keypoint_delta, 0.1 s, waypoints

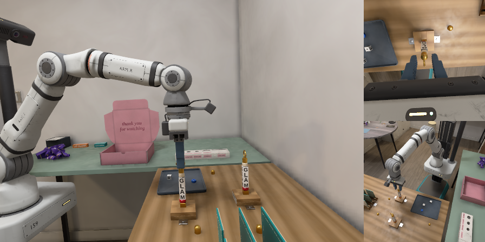R -13 178 573, -1 100 0, -1 0 -100, 30. Camera 329, -1 11 99, 100 6 0

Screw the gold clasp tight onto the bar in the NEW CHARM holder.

R500502500478499495522500505
